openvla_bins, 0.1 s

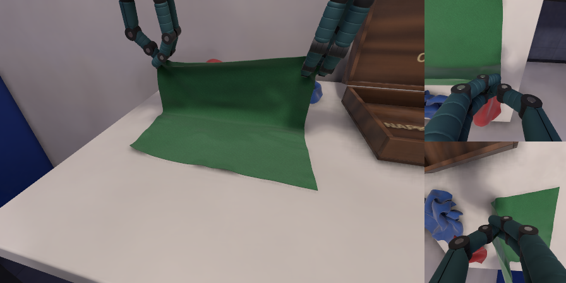R 153 -111 296, -6 68 73, -41 65 -64, 0, tips 0 -1 145, 12 -2 145, -12 6 149. L -93 -148 354, 5 69 72, -97 -15 21, 0, tips 0 -1 143, 12 0 145, -12 -1 147. Base. Head 14 34. Camera 195, 0 -82 -57

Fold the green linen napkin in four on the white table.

127 133 124 128 128 128 0 128 128 128 128 128 128 128 128 128 126 133 126 128 128 128 0 128 128 128 128 128 128 128 128 128 128 128 128 128 128
